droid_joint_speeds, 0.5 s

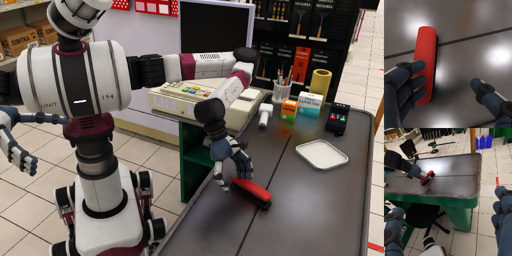R joints 157 67 48 143 -62 -19 97, 414 -77 314, 34 83 -43, 87 -45 -18, 126, tips 0 -75 145, 23 74 147, 0 74 147, -23 74 147. L joints 118 92 60 141 -128 -78 171, 436 416 71, 45 23 -86, 45 -89 0, 64, tips 0 42 145, 23 -40 146, 0 -40 146, -23 -40 146. Torso joints 186. Camera 1092 68 742, -80 25 -55, 30 95 0

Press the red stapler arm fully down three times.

[0.00, 0.01, 0.00, 0.00, 0.00, 0.00, 0.00, 0.00, 0.000, 0.000, 0.000, 0.000, 0.000, 0.000, 0.000, 0.000, 0.000, 0.000, 0.000, 0.000, 0.09, 0.02, 0.09, 0.02, 0.14, -0.10, -0.07, 0.49, 0.000, 0.000, 0.000, 0.000, 0.000, 0.000, 0.000, 0.000, 0.000, 0.000, 0.000, 0.000, 0.000]
